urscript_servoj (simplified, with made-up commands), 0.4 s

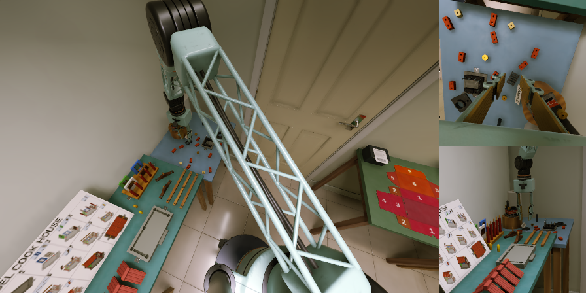R joints -51 64 83 0 33 50, 592 698 95, 0 0 -100, -2 100 0, 46. Torso joints 255. Camera 47 235 944, 53 20 -82, 35 -94 0
servoj([-0.8929, 1.1112, 1.4502, -0.0008, 0.5835, 0.8737])
rq_move(189)
set_torso([0.255])

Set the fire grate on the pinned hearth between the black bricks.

servoj([-0.9075, 1.1643, 1.4206, 0.0012, 0.5550, 1.2312])
